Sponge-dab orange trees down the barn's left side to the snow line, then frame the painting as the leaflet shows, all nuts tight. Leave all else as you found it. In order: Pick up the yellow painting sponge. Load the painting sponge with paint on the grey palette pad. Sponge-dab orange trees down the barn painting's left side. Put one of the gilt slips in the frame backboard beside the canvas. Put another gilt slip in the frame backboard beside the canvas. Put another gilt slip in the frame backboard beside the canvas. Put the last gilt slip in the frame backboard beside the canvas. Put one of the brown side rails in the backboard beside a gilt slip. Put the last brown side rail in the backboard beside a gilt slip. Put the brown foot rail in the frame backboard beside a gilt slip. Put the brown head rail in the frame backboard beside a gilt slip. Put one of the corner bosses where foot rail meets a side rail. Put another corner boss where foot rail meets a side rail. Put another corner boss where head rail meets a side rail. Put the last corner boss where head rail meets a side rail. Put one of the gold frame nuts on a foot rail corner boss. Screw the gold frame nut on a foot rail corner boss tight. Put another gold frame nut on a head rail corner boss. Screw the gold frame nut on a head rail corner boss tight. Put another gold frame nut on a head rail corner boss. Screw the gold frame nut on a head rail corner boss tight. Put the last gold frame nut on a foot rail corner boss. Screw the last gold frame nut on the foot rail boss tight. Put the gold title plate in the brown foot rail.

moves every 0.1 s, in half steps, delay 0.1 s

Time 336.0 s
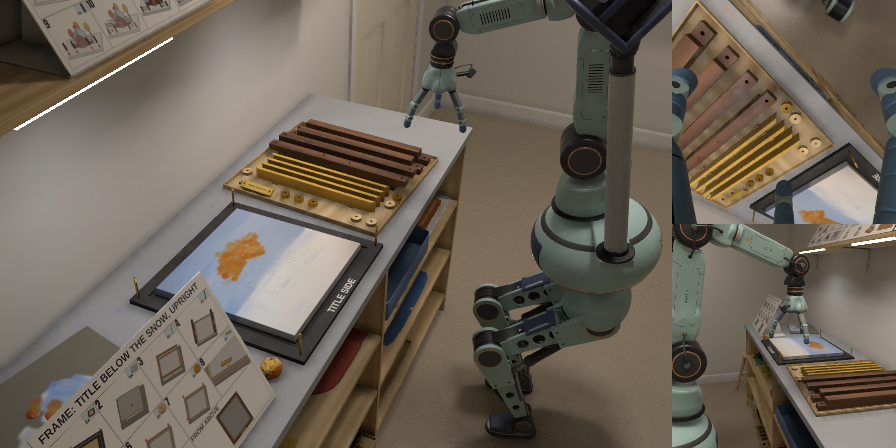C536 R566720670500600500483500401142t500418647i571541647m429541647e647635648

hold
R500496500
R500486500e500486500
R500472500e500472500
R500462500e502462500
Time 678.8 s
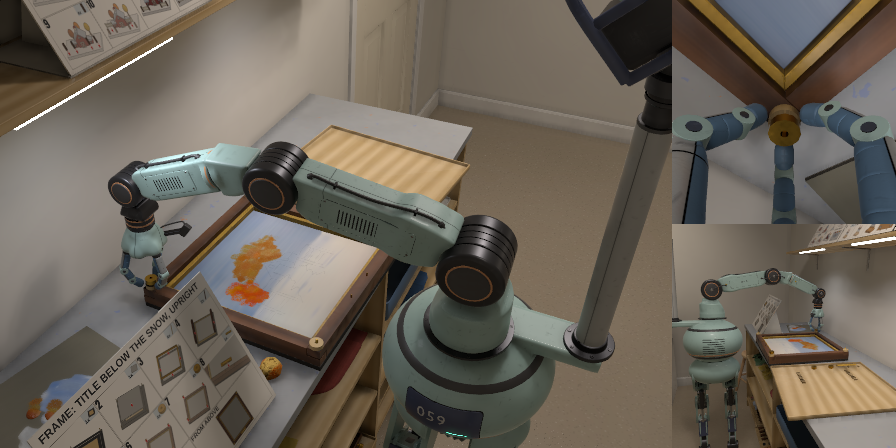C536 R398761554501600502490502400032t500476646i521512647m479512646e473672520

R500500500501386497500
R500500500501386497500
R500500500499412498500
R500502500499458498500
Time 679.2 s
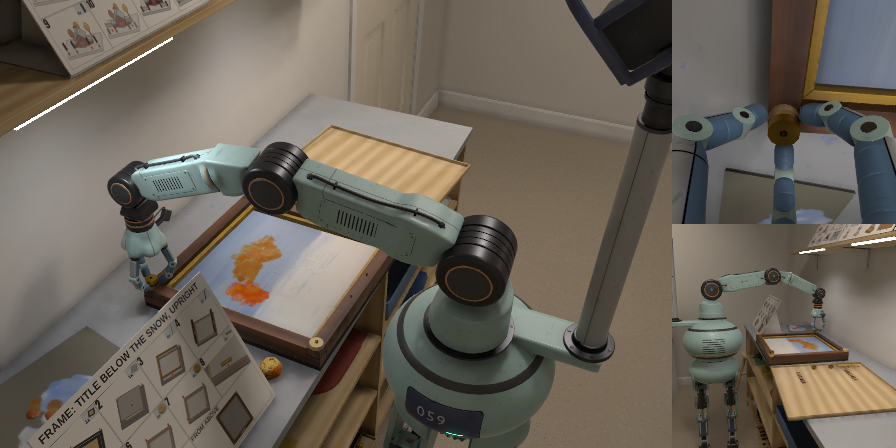C536 R398760554502600502568501426032t500476646i521512647m479512646e473672520

R500500500500488500500
hold
hold
Rt500505500i495498500m504498500
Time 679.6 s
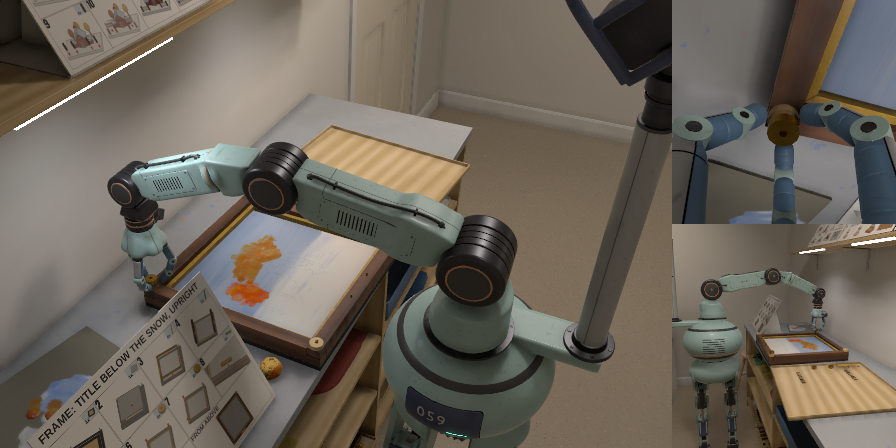C536 R398761554501600502576500434032t500476646i521512647m479512646e473672520

hold
Rt500505500i495497500m504498500
Rt500501500i499499500m501499500
Rt500508496i489494494m511494494
Rt500515492i481489488m519489488
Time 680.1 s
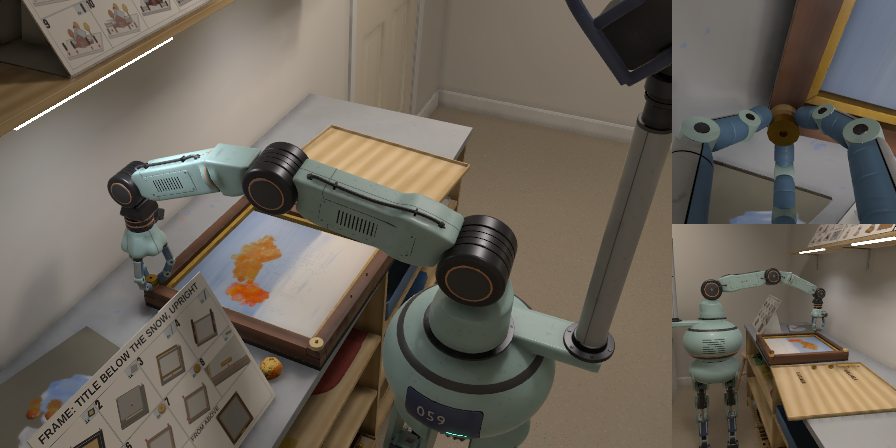C536 R398761554501600502575500434024t500480647i516510647m482511647e473672520

R500500500500526500500t500517491i479488486m521488487
R500500500501570502500t500518491i479488486m522487487
R500500500501598502500t500516492i480490488m520487488
R500500500501604502500t500517491i476490486m521484486
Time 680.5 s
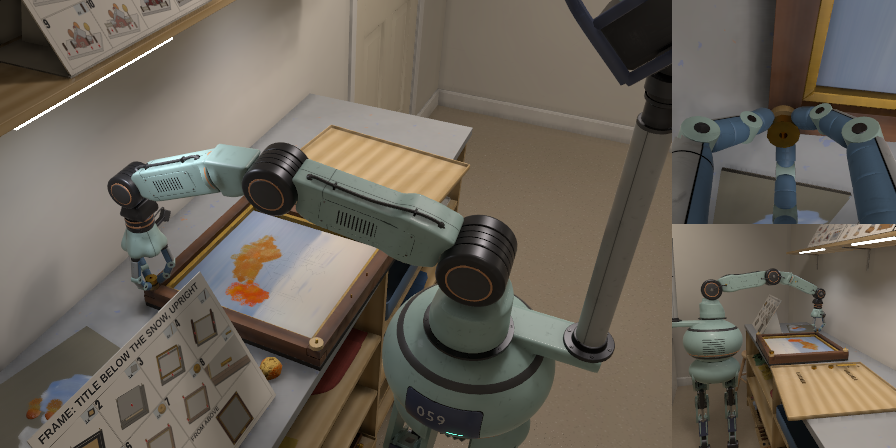C536 R398761554501600502548501412019t500483645i515506645m485511645e473672520

R500500500501608502500t500519489i473490483m523482483
R500498500501608502500t500520489i472489482m524481482
R498498501501608502500i472490482
R498498501501606502500m524480482
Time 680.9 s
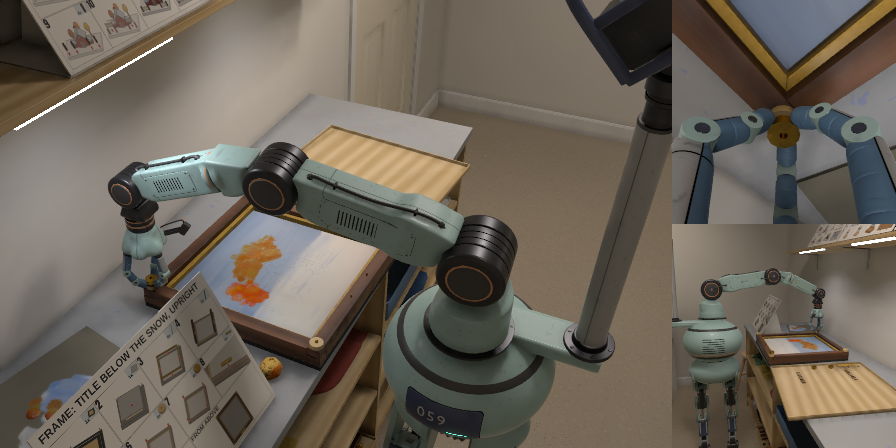C536 R398761554502600502478502402019t500483645i515506645m485511645e473672520

R498498501501608502500
R499498503501608502500
R499498503502602503500
R499498503501586502500i471491482m524480481
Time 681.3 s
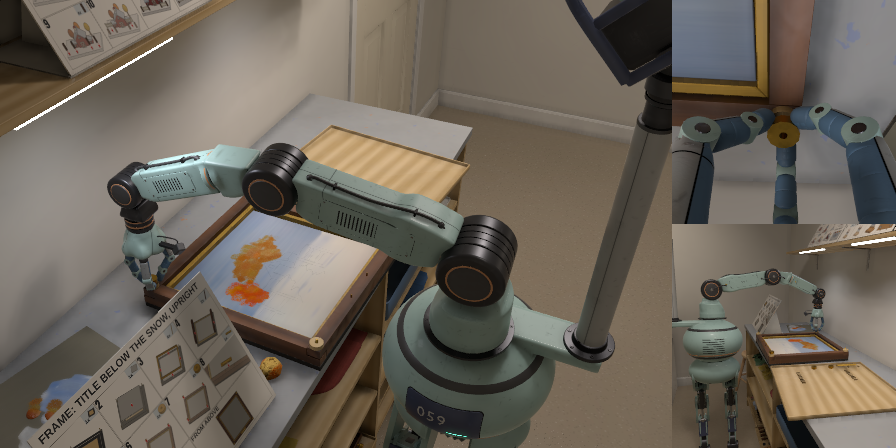C536 R398761554502600502409502458018t500483645i515506645m485511645e473672519

R499498503501574502500
R500498504501572502500
R500498504501574502500
R500498504501572502500i471492482m524479481
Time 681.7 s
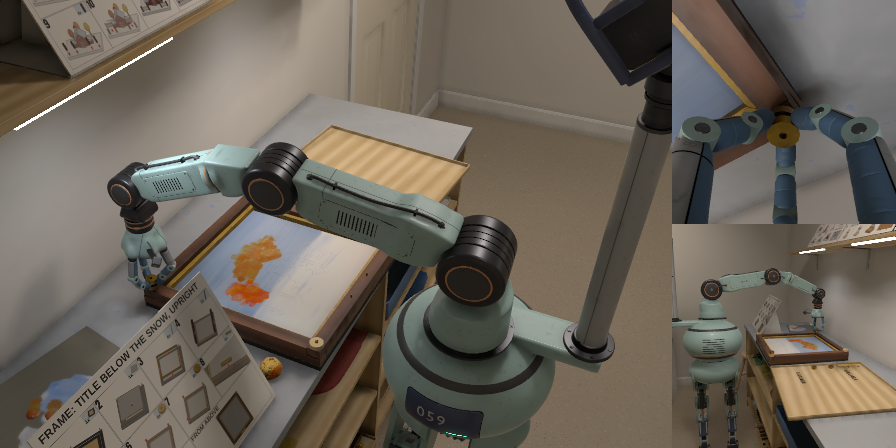C536 R398761553501600502400501508018t500483645i515507645m485511645e473672519

R502498503501572502500
R502498503501572502500
R503498505500572500500
R503498505500572500500
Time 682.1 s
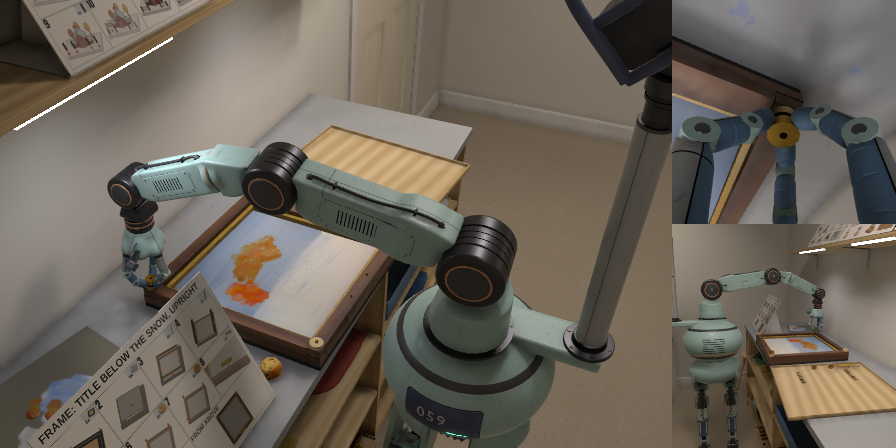C536 R398761553501600502420500560018t500483645i515507645m484510645e473672519

R502498503501574502500
R502498503503572501500
R504498502501574502500i471493482m524479481
R504498502501574502500
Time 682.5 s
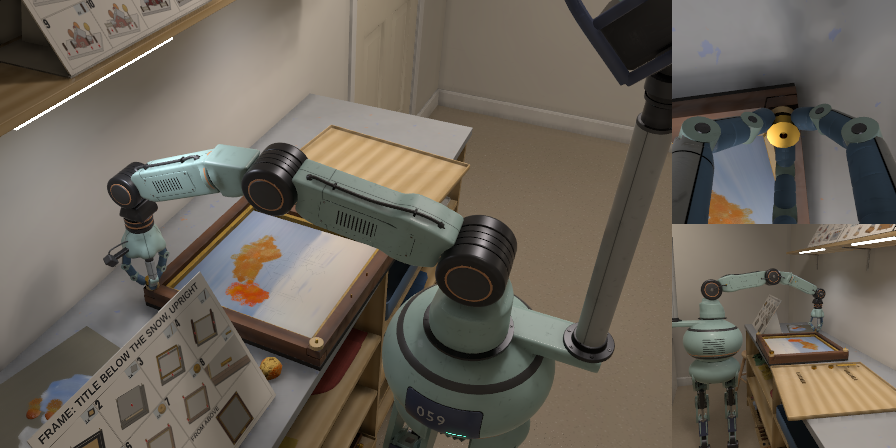C536 R398761554501600502463499593018t500483645i515507645m485510645e473673519

R504500502500574500500
R504498502500572500500
R504498502501572502500i470494482m523477481
R504498502501574502500
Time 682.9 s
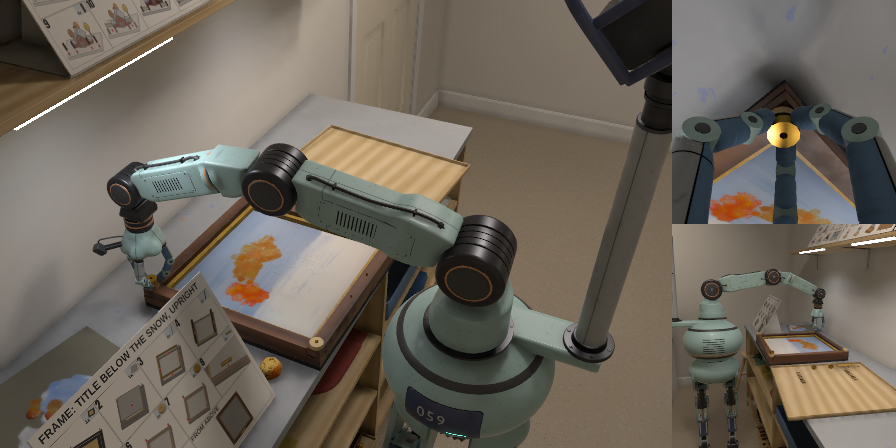C536 R398761554501600502517498598018t500483645i515506645m485511645e473673520

R505498501500564500500i469497482m522475480
R500500500500500500500i468500482m521472480
Rt501520489i467502482m519470479
Rt501520489i468501483m519471480
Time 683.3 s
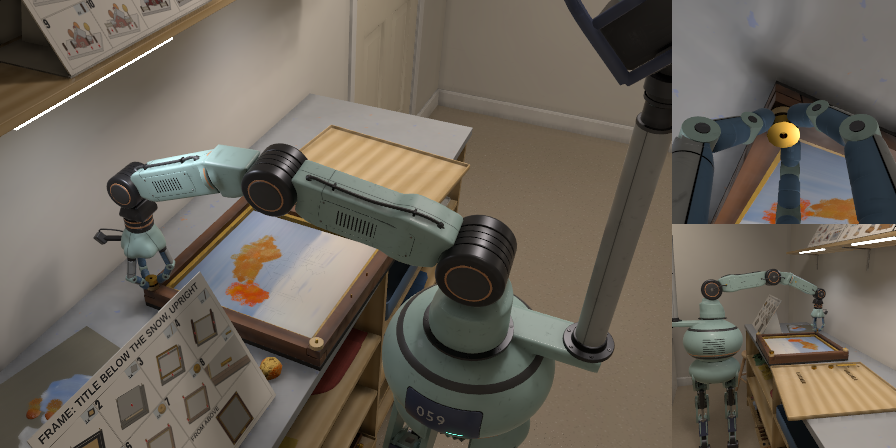C536 R397761554501600502547498588019t500483645i515504645m487514645e473673520

hold
hold
R500500500500500500500t501519489i469502483m519470480
hold
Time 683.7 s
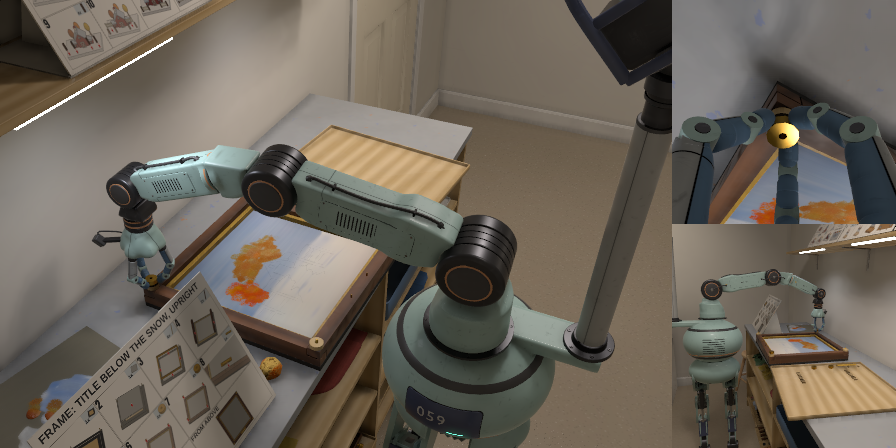C536 R397761554501600502543497590018t500483645i514505645m485513645e473673520

R502500499
hold
hold
Rt500511495i484496492m516487490
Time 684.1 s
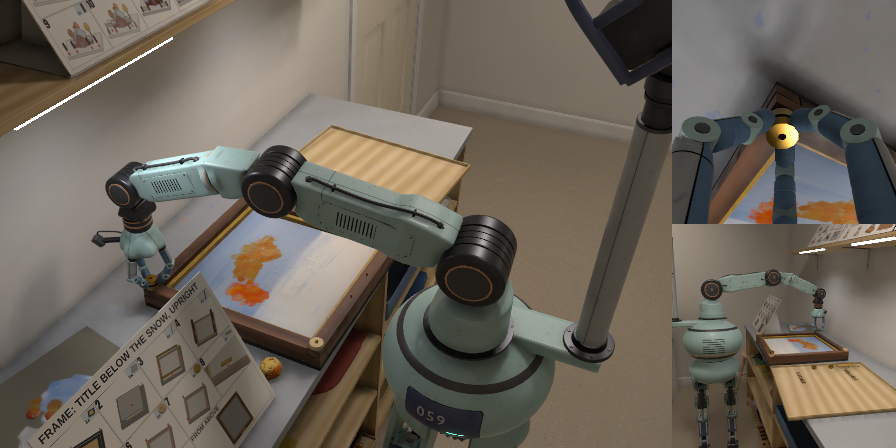C536 R397761554502600503543497590018t500483645i513507645m483511646e473674520

Rt500501500i498500500m502498500
Rt500498500i502501500m498501500
Rt500496500i503503500m496501500
Rm496501499
hold
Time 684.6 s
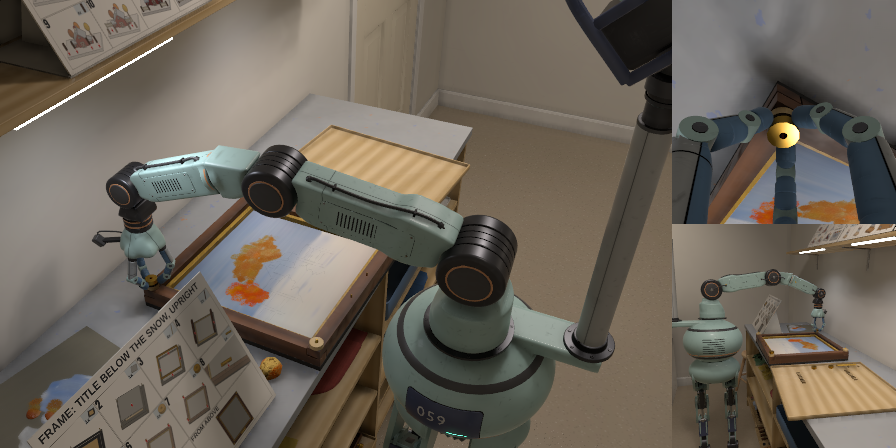C536 R397761554501600502543497590024t500480645i517507646m481512646e473673520

Rm500501500
hold
hold
Ri501501500
R502486499t500498500i504503500m499499500
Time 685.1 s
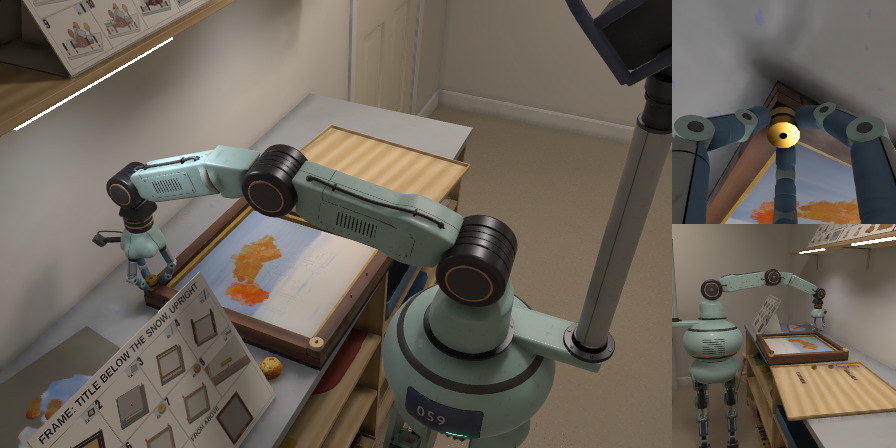C536 R397761554501600502544497590028t500479645i518509645m480514646e473673520

R504462500500498500500t500497501i504503501m498499501
R521448504498482501500t500497501
R549456509498450501500t500498501i502502501
R572472514499426498500
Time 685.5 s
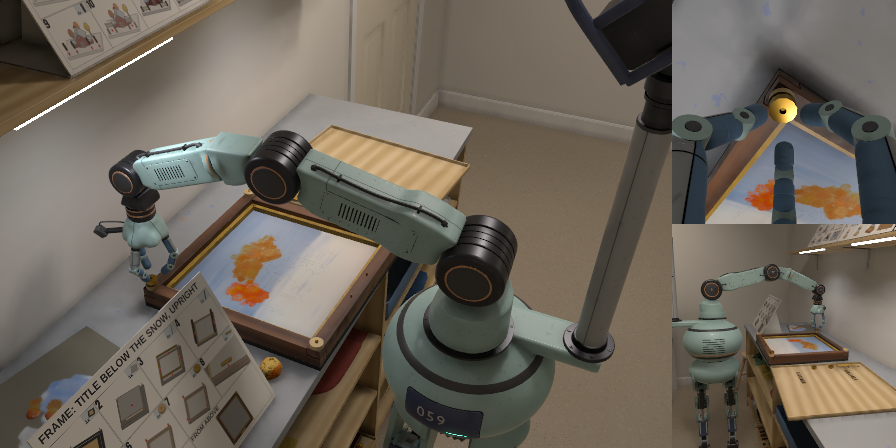C536 R401753554500600502533498594033t500476646i521512646m478513647e475666519

R582488515501414497500t500499500
R585498516499412498500t500499500
R585500516499412498500
R582500515499412498500
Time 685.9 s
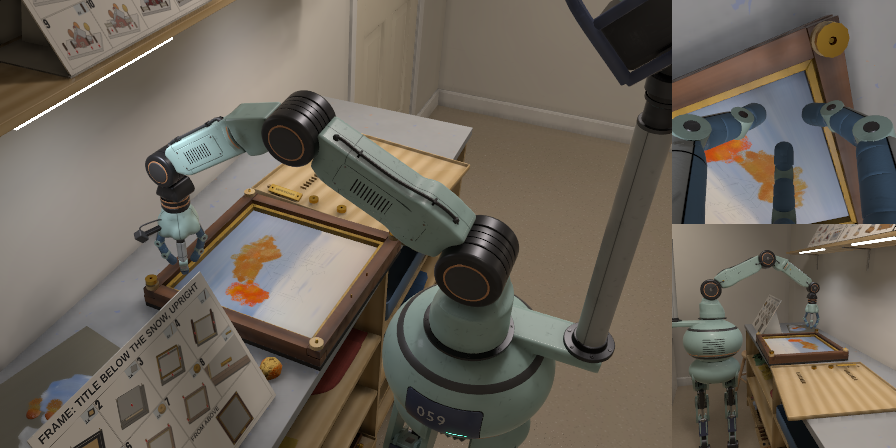C536 R419751558500600501470499595035t500474646i522513647m478513647e483647519

R582502515499410498500
R585502516499412498500
R585500516501412497500
R585500516501410497500
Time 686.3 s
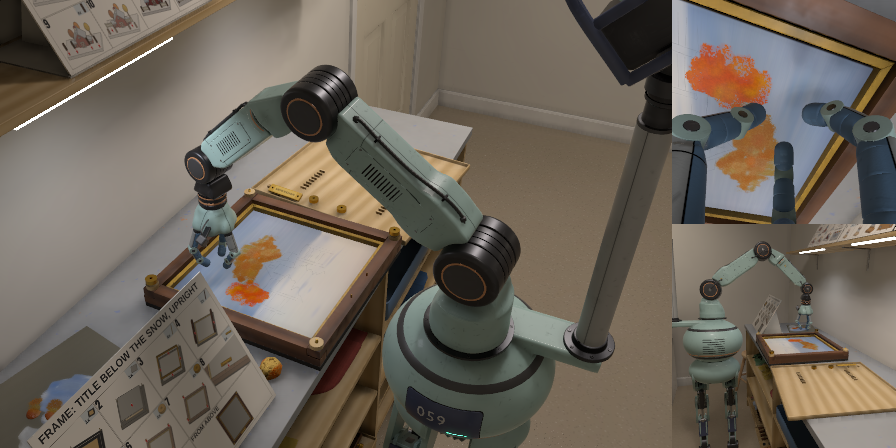C536 R438751561499600501417499556035t500474646i522513647m478513647e492636520

R584500514499410498500
R582500515499412498500
R581502516499414498500
R571502512499424498500
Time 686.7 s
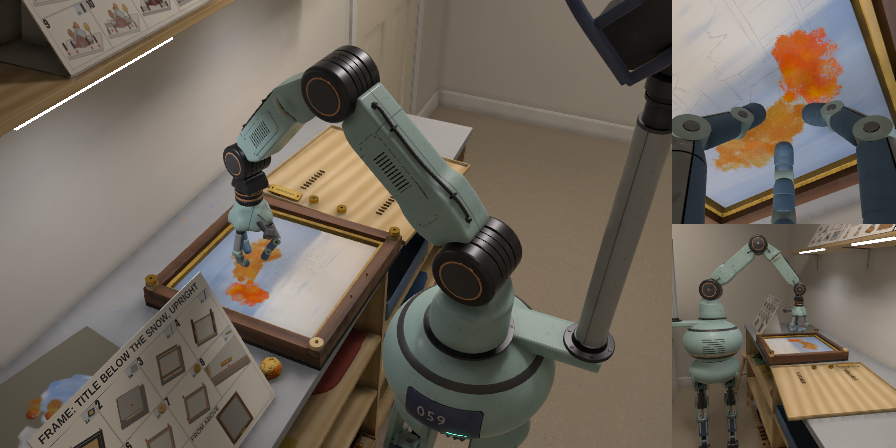C536 R459751565500600499402500483035t500474646i522513647m478513647e502626523

R554500510502442499500
R536500507502462499500
R515500503499482498500
R503500501499496498500
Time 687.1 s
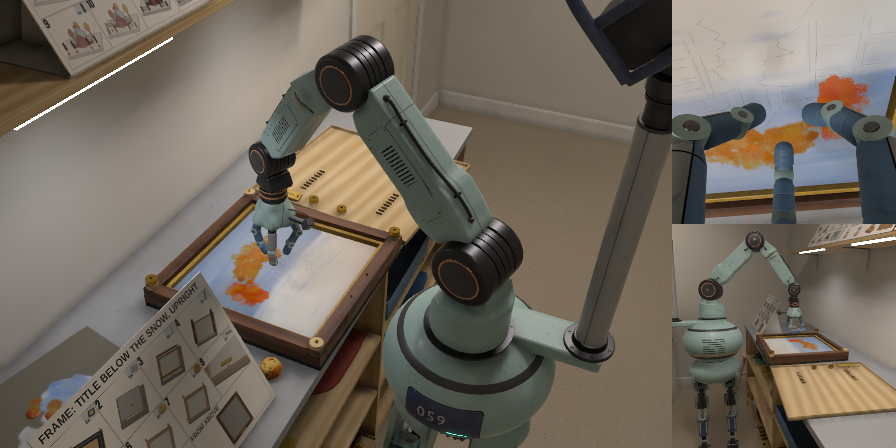C536 R467751566500600500411499454035t500474646i522513647m478513647e506624524

hold
hold
B498500500
B491500500
B481501501
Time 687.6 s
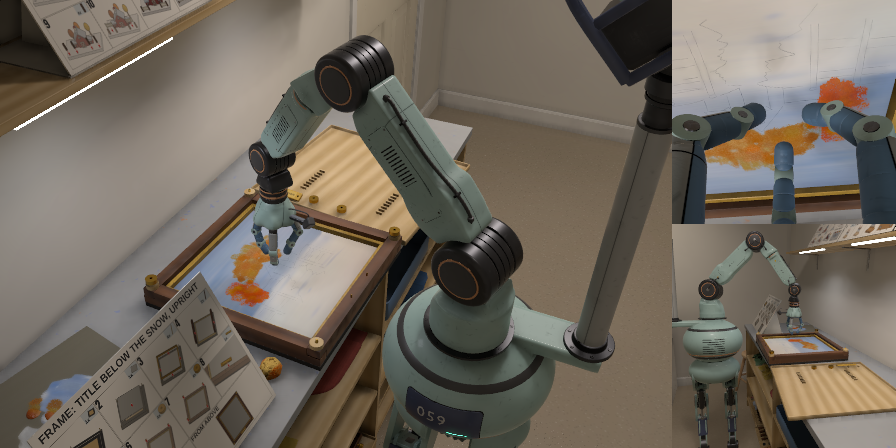C536 R467751566500600499412500453035t500474646i522513647m478513647e506624524

B470501501
B460501501
B452501501
B446501502
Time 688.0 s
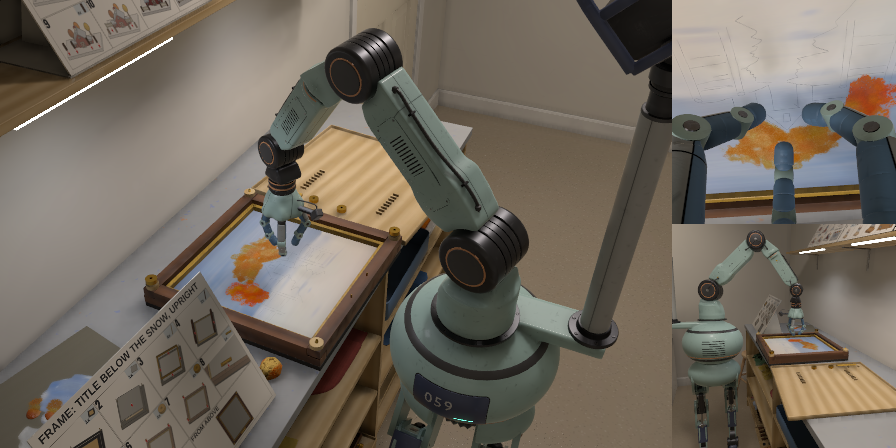C536 R472751577500600500412500453035t500474646i522513647m478513647e512624535

R500500500 B441501502
B436502502
B434502502
B434502502
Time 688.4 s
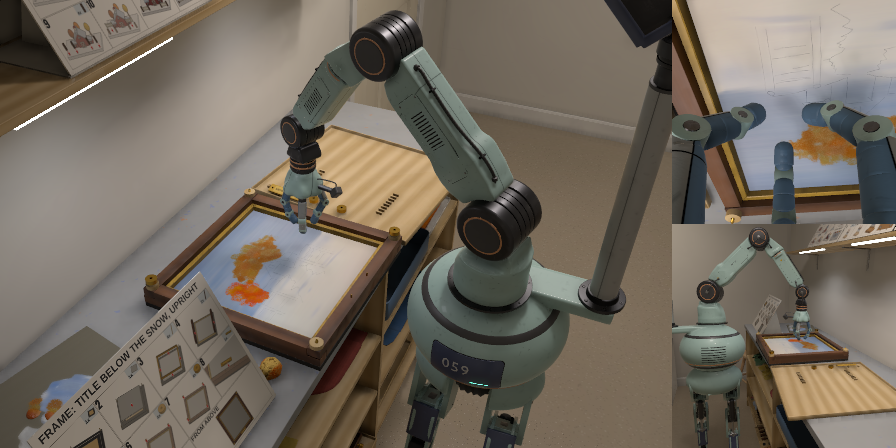C536 R483751599500600500412500453035t500474646i522513647m478513647e523624558

B436501502
R499500498 B439501502
B445501502
B451502502
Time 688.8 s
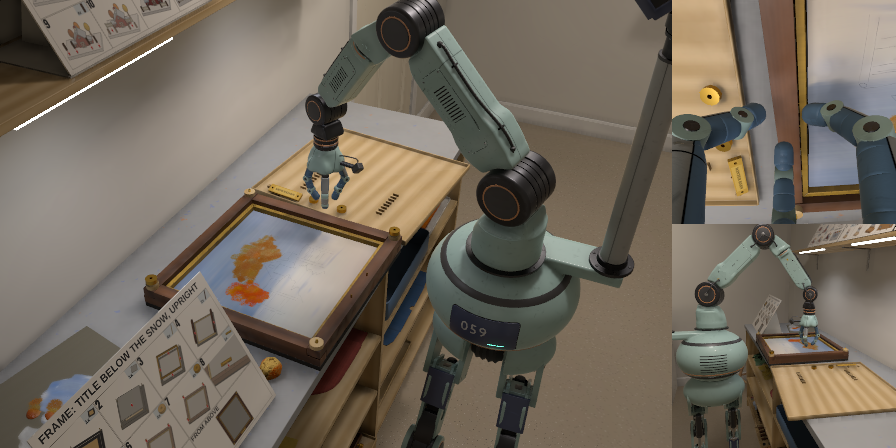C536 R495751625500600499412500452035t500474646i522513647m478513647e535624583

B458501501
B467501501
B477501501
B488500500
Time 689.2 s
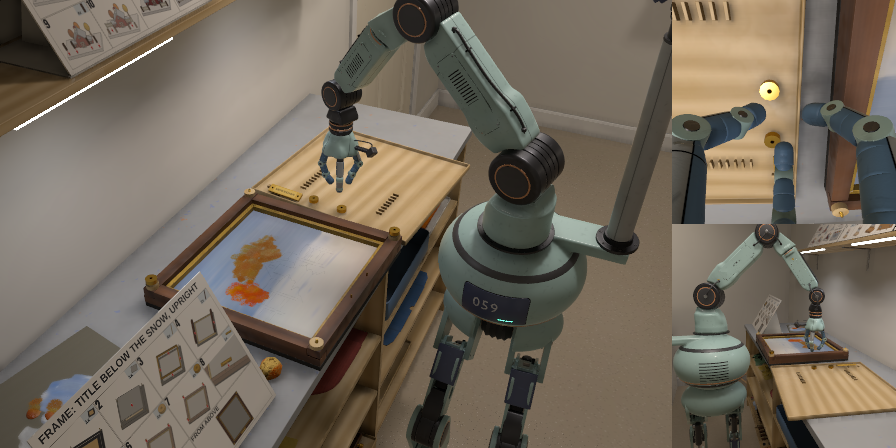C536 R504751643500600499412500452035t500474646i522513647m478513647e544624602

hold
hold
hold
hold
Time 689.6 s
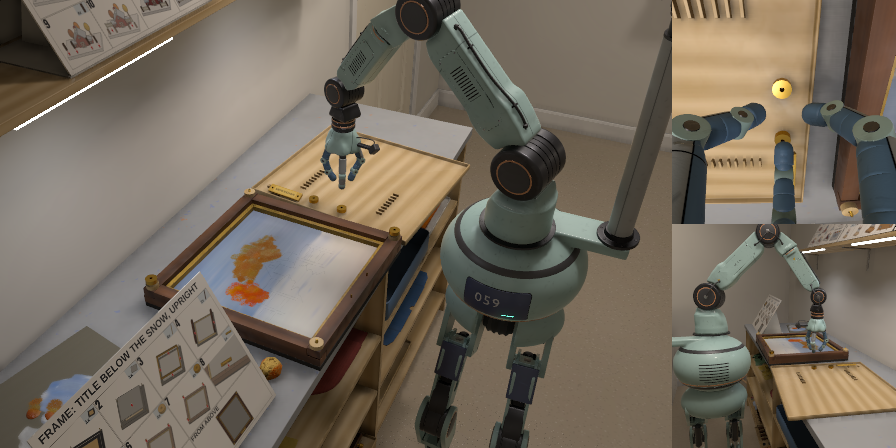C536 R505751644500600499412500452035t500474646i522513647m478513647e545624603

hold
hold
hold
R500520500m501500500
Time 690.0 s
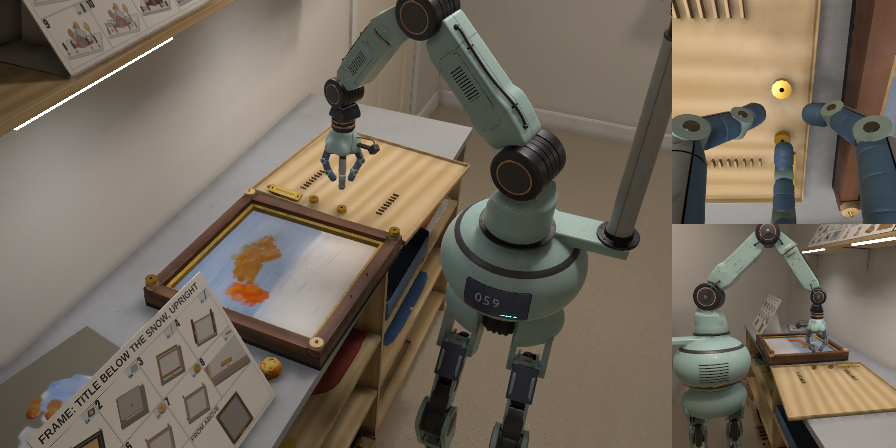C536 R505751644500600499412500452035t500474646i522513647m478513647e545624603

R501542502500498500500t500504499i494496498m506497498
R500562504t500500501i499499500m501499500
R500576504503498501500t500506498i492495497m508495497
R501568502503498501500t500500501i501501501m498501501
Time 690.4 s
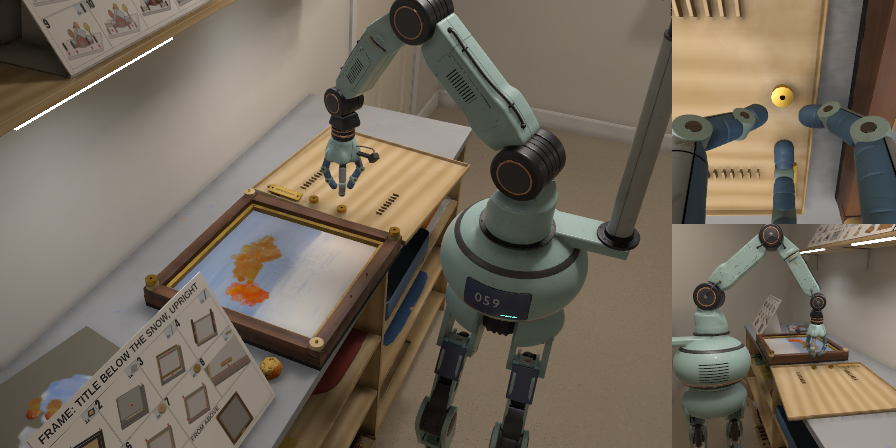C536 R505760645500600499413500451029t500476646i519511646m481511646e541629606

R502552499
R500536500t500498501
R500524500
R500512500
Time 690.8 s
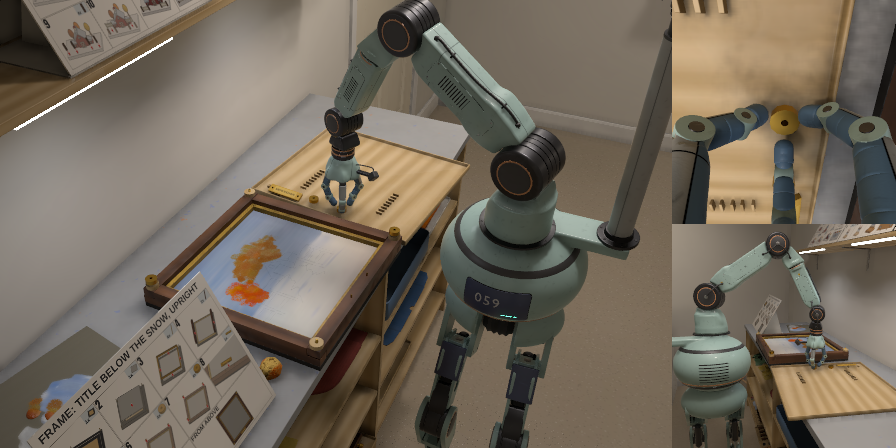C536 R505772645500600500413500450030t500476647i520512646m480512647e536636610

Ri501500500
hold
hold
Rt500505500i496497500m505497500
hold
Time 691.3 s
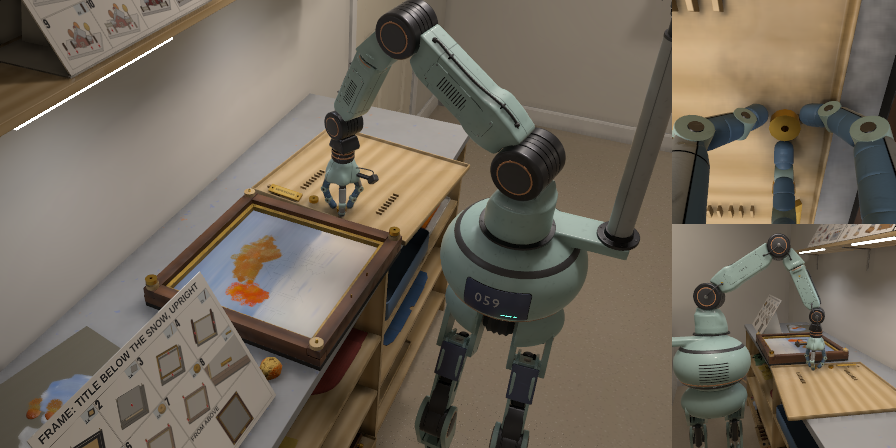C536 R505773645500600500413500450029t500478647i520511647m480511647e536637611

Rt500505500i495498500m505497500
Rt500502499i497499499m503498499
Rt500505497i493497496m507496496
Rt500508496i490494494m511494494
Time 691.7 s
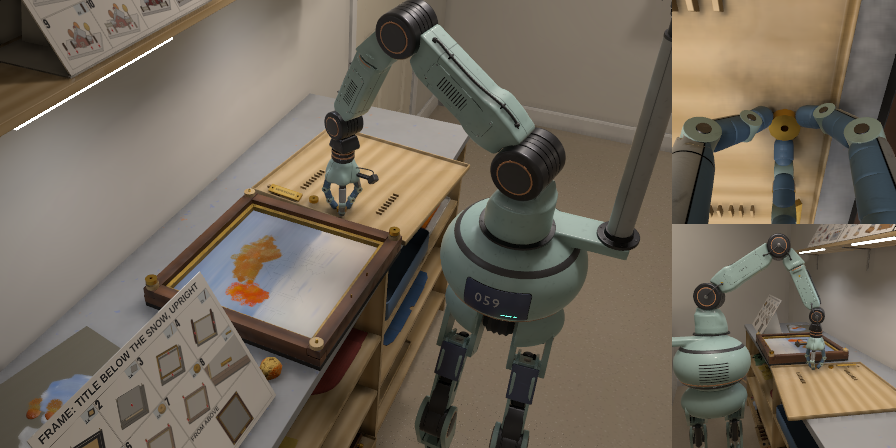C536 R505773645500600500413500450023t500481647i517510647m483510647e536637611

Ri489494494
Ri490494495
hold
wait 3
R500476500
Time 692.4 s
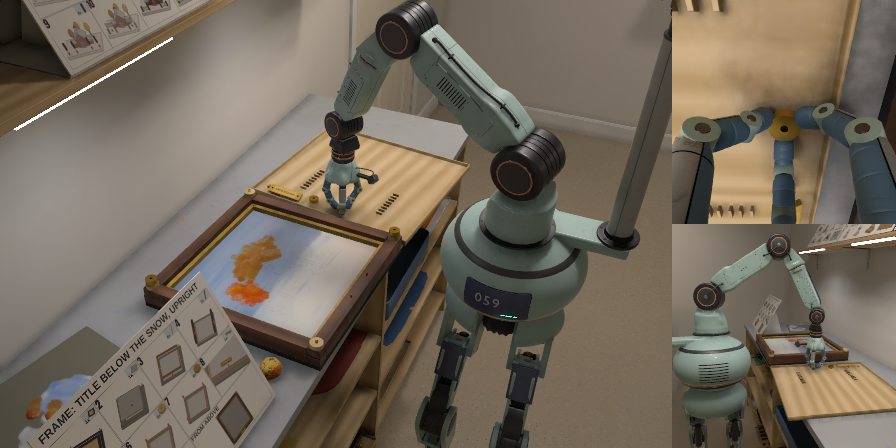C536 R505773645500600500413500450021t500482646i517509646m484509646e536637611

R500448500500498500500
R493418499500494500500
R479402500500484500500
R448420501499458498500
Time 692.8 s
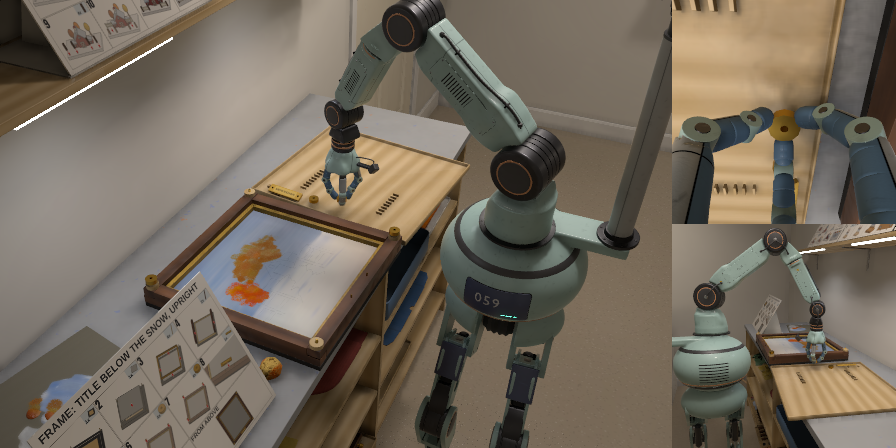C536 R504760645500600501415500447021t500482646i517509646m484509646e541627605

R417450502499434498500
R402478504499422498500
R399496503500420500500
R399500503500420500500
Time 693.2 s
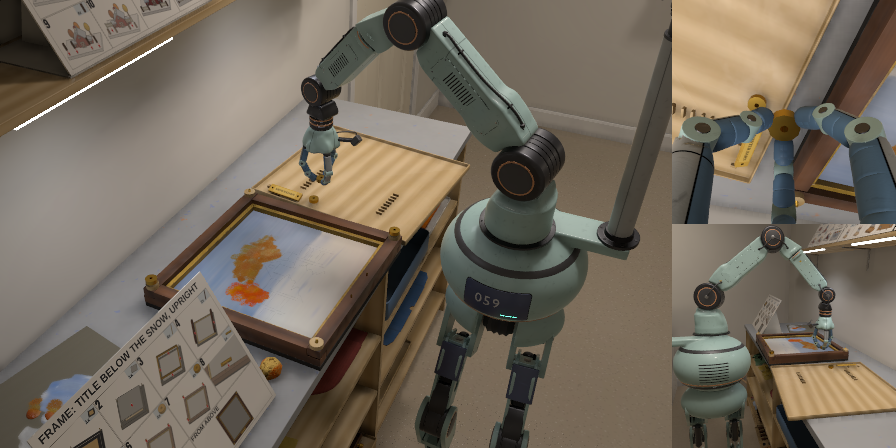C536 R488750646501600500445501416021t500482646i517509646m484509646e537630603

R399500503500420500500
R401500502499420503500
R399500503499418503500
R403500503501422502500
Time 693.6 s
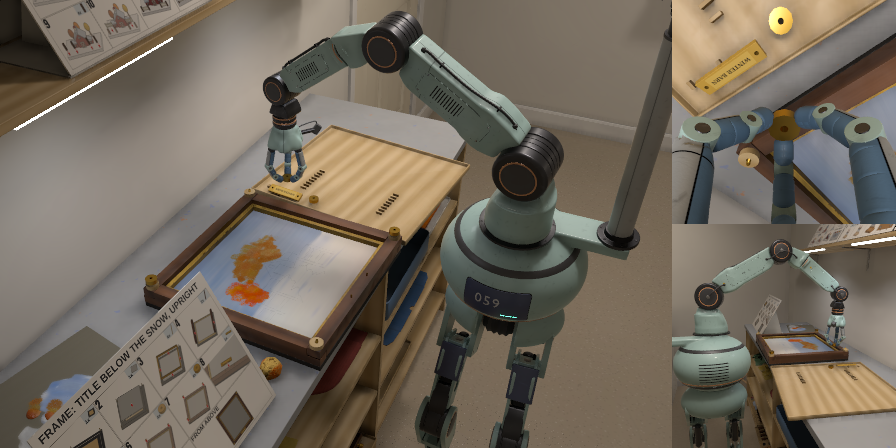C536 R463750646501600500512500401021t500482646i517509646m484509646e524648605

R408500503501428502500
R426500502499440503500
R450500500499460503500
R473500501501478502500
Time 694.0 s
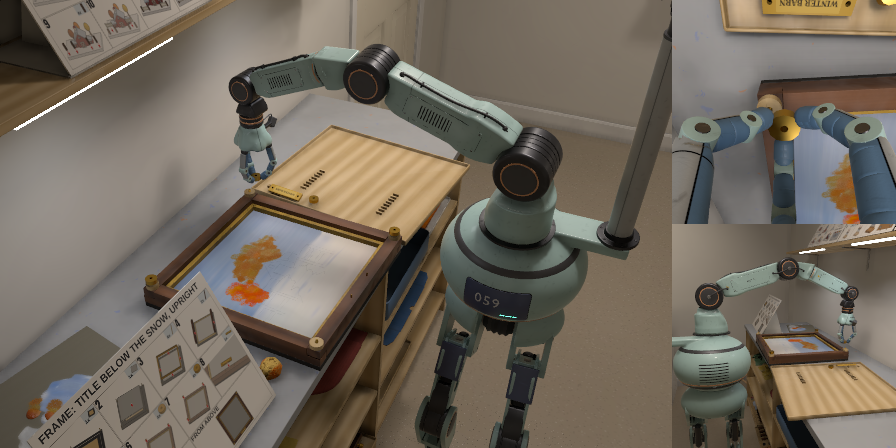C536 R447750647502600500555499416021t500482646i517509646m484509646e518662606

hold
hold
hold
R500514500499500498500
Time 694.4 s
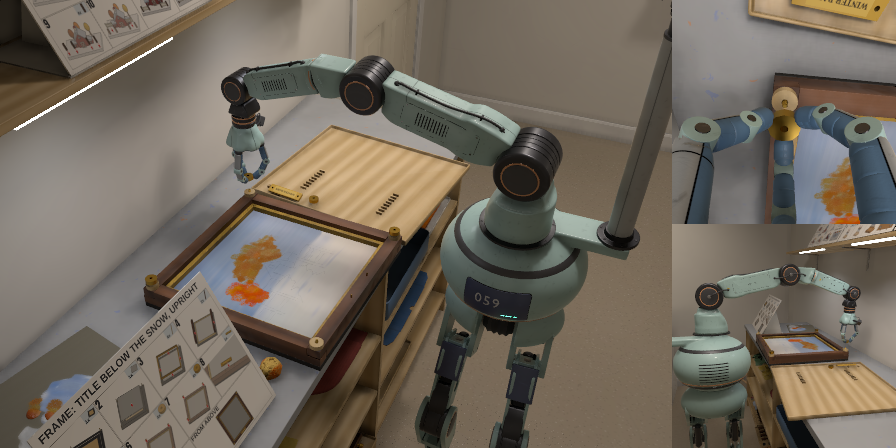C536 R443750647501600500563500422021t500482646i517509646m484509646e517667606

R500528500
R500530500499500498500
R500522500
R500512500
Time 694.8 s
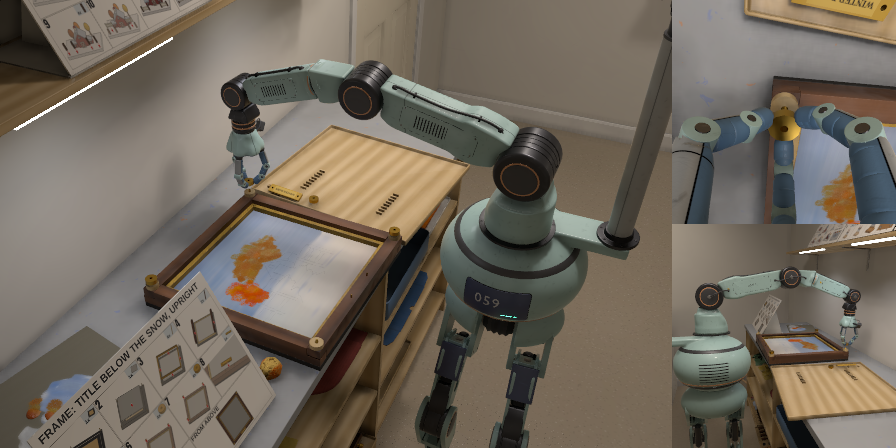C536 R443755647502600500563498422021t500482646i517509646m484509646e516671607

hold
hold
R500500500
R500502500
R500504500
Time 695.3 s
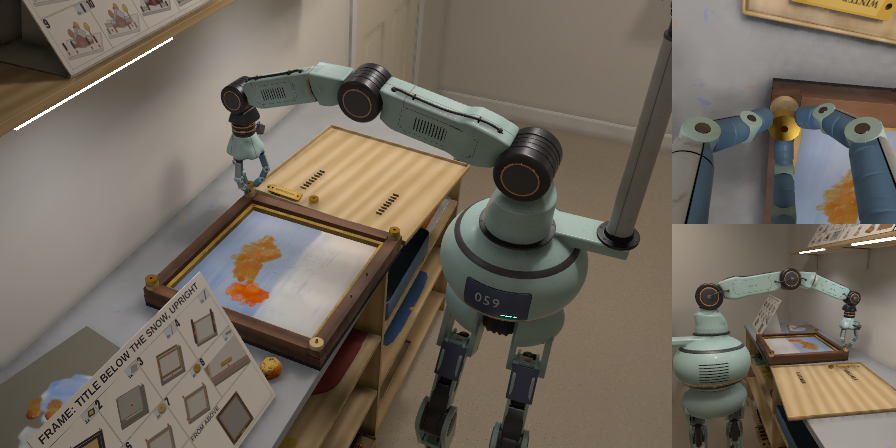C536 R443756647502600500563498422021t500482646i517509646m484509646e516672607

R500508500
R500510500
R500510500
R500510500
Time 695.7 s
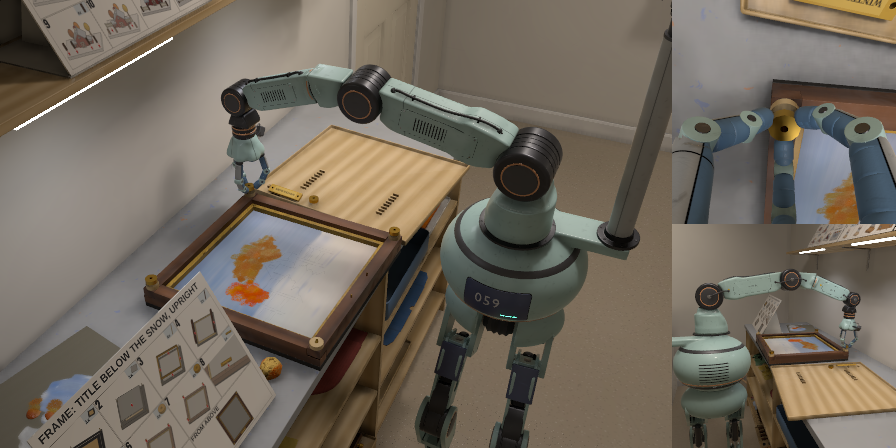C536 R443758647502600500563498422021t500482646i517509646m484509646e516673607

hold
hold
R500502500500548500500t500508497i490493495m511494495
R500502500502596499500i489493495
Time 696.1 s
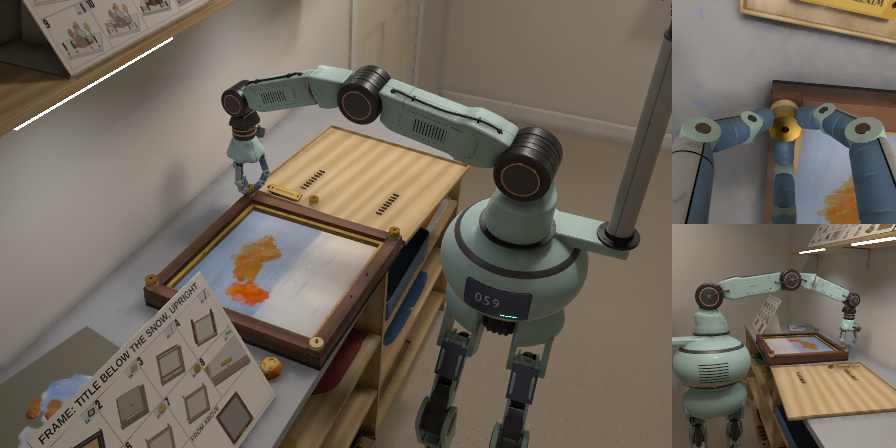C536 R443759647502600500559499419021t500482646i517509646m484509646e515673607

R500502500502612499500
R501502502502614499500
R503502501502612499500t500508496
R502502499502612499500
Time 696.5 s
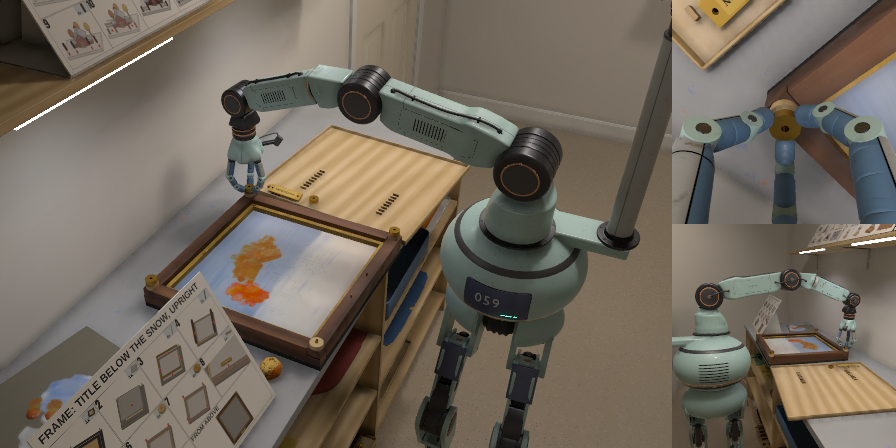C536 R443759647502600500478500402020t500482646i518508646m485510646e516673607

R502502499502612499500i488495494m509493494
R502502499502614499500
R502502499502612499500
R501500497500614500500
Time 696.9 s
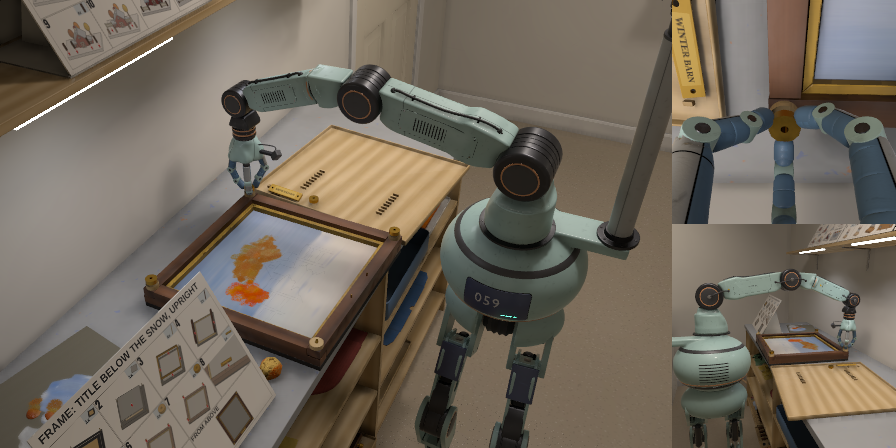C536 R443759647502600500412502453020t500482646i517509646m484509645e516673607

R501500497500612500500
R501500497502610499500
R501500497502612499500
R499500498502614499500
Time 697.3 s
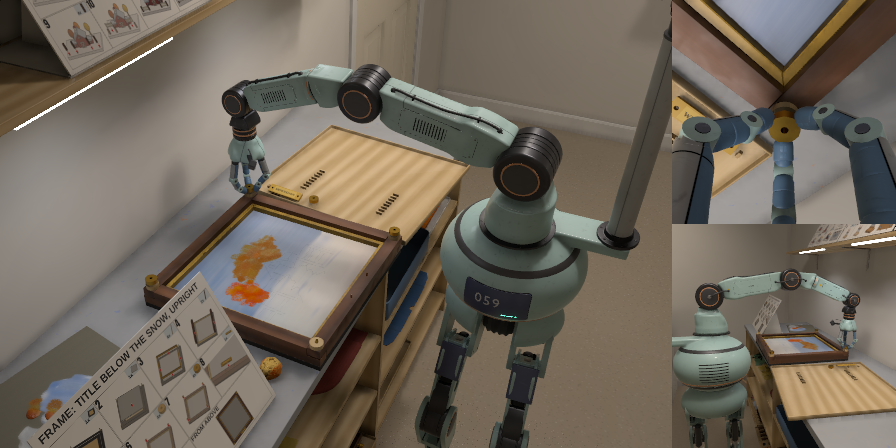C536 R444759647502600500407502536021t500482645i516509646m483509646e516672607

R499500498502612499500
R498500496502614499500
R498500496502614499500
R499500498502612499500
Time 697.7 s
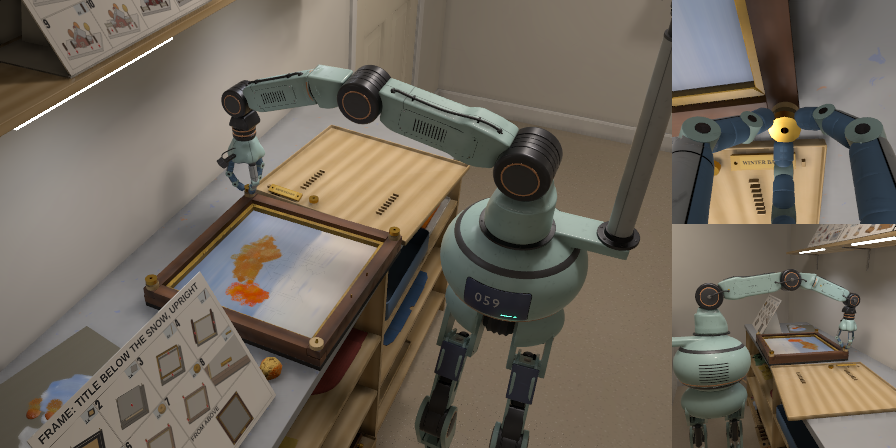C536 R444759647503600499476501597021t500482645i516509645m483509646e515673607

R499500498503614501500
R497500499503612501500
R497500499502612499500
R497500499502612499500
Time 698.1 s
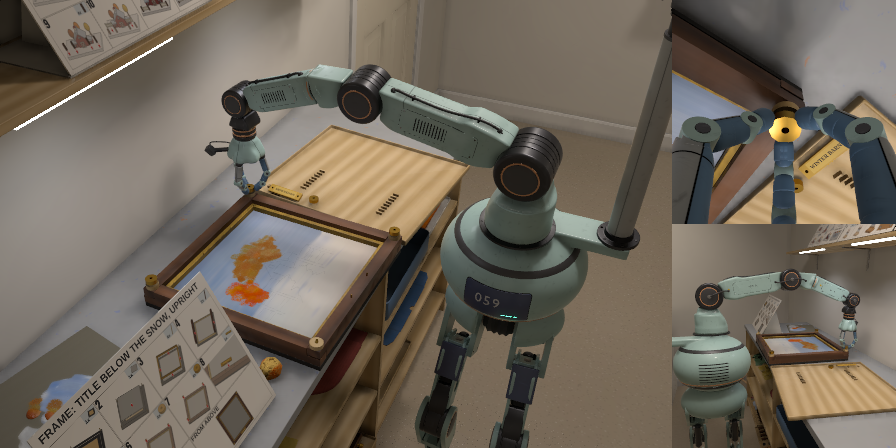C536 R443759646502600500550499587021t500483645i516509646m484509645e516673607

R497500499502612499500
R497500499502612499500t500507497i489493495m512494495
R498500501502612499500
R498500501502604499500
